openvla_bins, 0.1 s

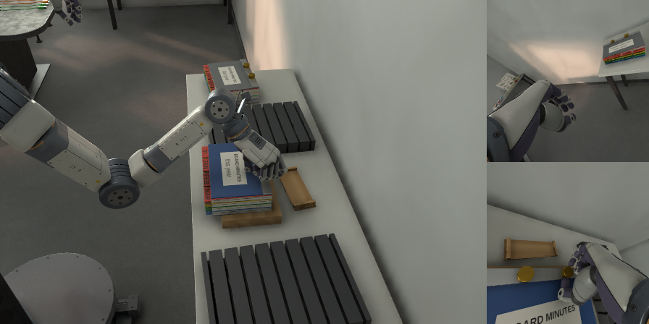R 52 38 1061, 2 77 64, 91 26 -33, 16, tips 17 25 107, 17 68 108, 7 44 73, -10 40 65, -22 39 59. L -548 -459 1346, 11 66 74, -67 60 -44, 10, tips 15 -35 124, 21 -59 126, 4 -60 125, -12 -60 121, -28 -62 109. Base. Camera 818, 0 -76 -65

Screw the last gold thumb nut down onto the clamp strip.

129 128 128 130 96 99 43 128 128 128 128 128 128 128 128 128 128 128 128 128 128 128 128 128 128 128 128 128 27 128 128 128 128 128 128 128 128 128 128 128 128 128 128 128 128 128 128
